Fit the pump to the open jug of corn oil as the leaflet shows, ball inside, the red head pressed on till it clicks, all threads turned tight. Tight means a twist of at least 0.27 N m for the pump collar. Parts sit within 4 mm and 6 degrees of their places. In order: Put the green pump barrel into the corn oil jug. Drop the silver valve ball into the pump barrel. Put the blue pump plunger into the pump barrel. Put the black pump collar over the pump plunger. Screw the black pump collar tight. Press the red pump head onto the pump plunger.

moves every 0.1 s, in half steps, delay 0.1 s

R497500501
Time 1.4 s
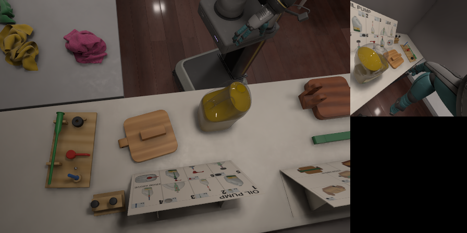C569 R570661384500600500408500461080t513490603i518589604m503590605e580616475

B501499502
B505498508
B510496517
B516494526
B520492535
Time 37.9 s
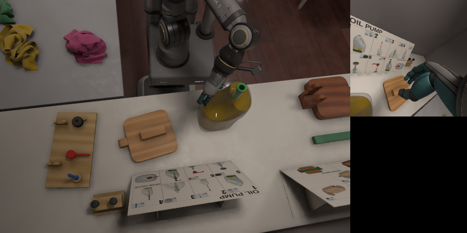C569 R530669329501600501433502426024t513521604i518557605m504558605e506617417

R343536429497488501500
R344540430499490502500
R345542429499490502500
R345544429499490502500
R345544429497490501500
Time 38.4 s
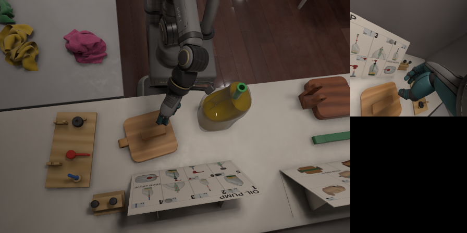C569 R503676317501600501438501421024t513521604i518557605m504558605e504617415

R345546429497490501500
R345548429497490501500
R345550429497490501500
R347552430499492502500
R347554430499492502500
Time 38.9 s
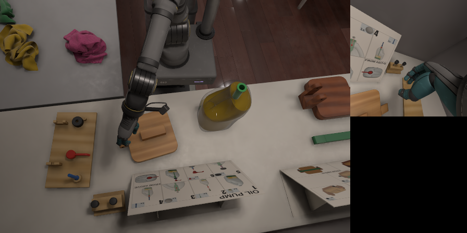C569 R469686302501600501445502417024t513521604i518557605m504558605e505617398

R348558428499490502500
R350562429497490501500
R351568430497490501500
R357574433497490501500
R363582434497490501500
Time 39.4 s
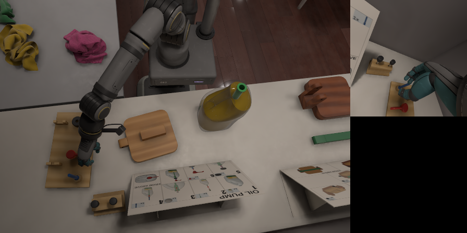C569 R442696290500600501449501414024t513521604i518557605m504558605e496627375

R377588442496492500500
R397590450496494500500
R426584464496496498500
R456572476498496499500
R478552486
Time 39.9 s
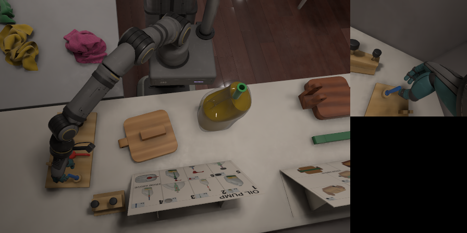C569 R418712279500600501454500411024t513521604i518557605m504558605e478647361

R492530493
hold
hold
hold
hold
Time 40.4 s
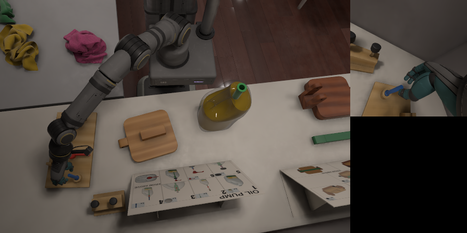C569 R415719278500600500455500411024t513521604i518557605m504558605e474653360

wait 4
R503500499
hold
hold
R503498499
hold
hold
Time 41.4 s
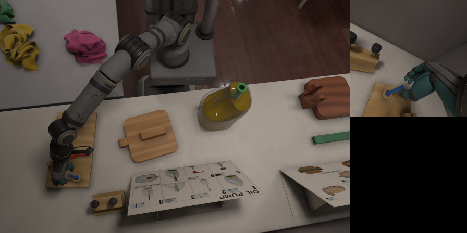C569 R416719277500600500455500411024t513521604i518557605m504558605e474653359

hold
R497516501
R495532502
R493550501
R495554502
R497552501
